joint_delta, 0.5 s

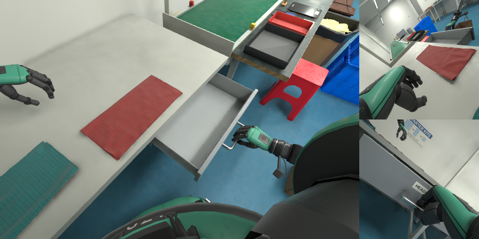R joints -31 57 -10 80 4 45 34, 315 -382 674, 48 32 -82, 68 45 58, 0, tips 16 41 123, 21 52 125, 4 49 124, -12 53 122, -27 57 109. L joints 64 52 -58 70 114 -69 -70, 565 251 905, 4 -17 -98, -25 95 -17, 30, tips 15 -24 124, 21 -70 125, 4 -69 125, -12 -70 121, -27 -72 109. Torso joints 266. Base. Head -20 52. Camera 114 -25 1306, 50 -21 -84, -34 -94 4

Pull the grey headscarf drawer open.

R472504518498511517496500t502525488i498480490m501495498r501494497l501496499 L499503500506500502503499t500501500i500500500m500500500r500501500l500500500 B500500500
